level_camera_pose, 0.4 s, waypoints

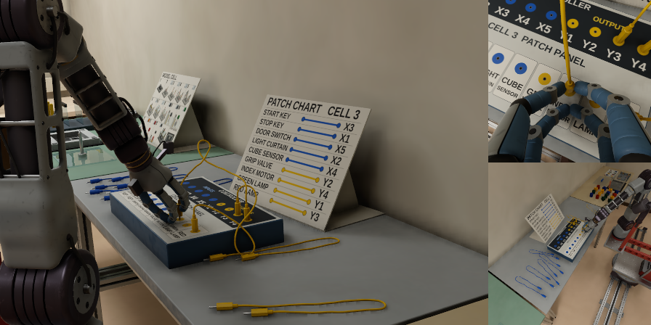R -184 431 1361, 33 86 39, 78 -1 -63, 9, tips 18 -11 146, 18 13 146, -18 6 146, -18 -6 146. Base. Camera 510, -1 23 97, 100 6 0
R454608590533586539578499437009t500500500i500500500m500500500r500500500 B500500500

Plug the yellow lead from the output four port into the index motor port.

R454605590530589536578499437012t500499500i500502500m500502500r500498500
